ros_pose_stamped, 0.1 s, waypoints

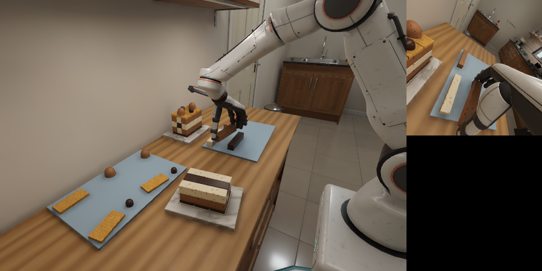R 609 -256 94, -1 -1 -100, -17 -99 1, 136, tips 21 -17 174, 30 149 176, 6 147 178, -18 142 172, -39 143 148. Base. Camera 261 506 509, 46 -75 -47, -85 -52 -1
pose: {position: {x: 0.6094, y: -0.2564, z: 0.0943}, orientation: {x: 0.997, y: -0.083, z: -0.002, w: 0.007}}
gripper: {position: 0.1363}
thumb: {thumb_x: 0.0214, thumb_y: -0.0174, thumb_z: 0.1737}
index: {index_x: 0.0299, index_y: 0.1491, index_z: 0.1762}
middle: {middle_x: 0.0055, middle_y: 0.1468, middle_z: 0.1777}
ring: {ring_x: -0.0176, ring_y: 0.1425, ring_z: 0.1725}
little: {little_x: -0.0394, little_y: 0.1426, little_z: 0.1480}
base: {forward: 0.0000, left: 0.0000, turn_left: 0.000}

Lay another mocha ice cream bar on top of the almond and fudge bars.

pose: {position: {x: 0.6026, y: -0.2346, z: 0.0991}, orientation: {x: 0.992, y: -0.130, z: -0.007, w: 0.005}}
gripper: {position: 0.1295}
thumb: {thumb_x: 0.0213, thumb_y: -0.0132, thumb_z: 0.1741}
index: {index_x: 0.0299, index_y: 0.1461, index_z: 0.1772}
middle: {middle_x: 0.0057, middle_y: 0.1420, middle_z: 0.1783}
ring: {ring_x: -0.0176, ring_y: 0.1422, ring_z: 0.1725}
little: {little_x: -0.0394, little_y: 0.1427, little_z: 0.1480}
base: {forward: 0.0001, left: -0.0005, turn_left: 0.000}
